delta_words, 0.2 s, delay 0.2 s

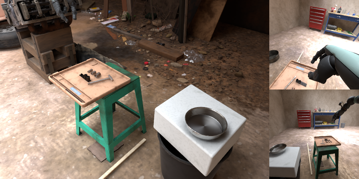R -279 309 933, 31 90 -29, -74 4 -67, 15, tips 15 25 124, 22 67 126, 5 43 74, -11 41 66, -27 38 60. Base. Camera 996, 0 59 80, 100 0 0

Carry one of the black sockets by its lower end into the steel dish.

R left 1 tipaway 0 open 1t500500500i500500500m500500499r500500500l500500500 B489549414
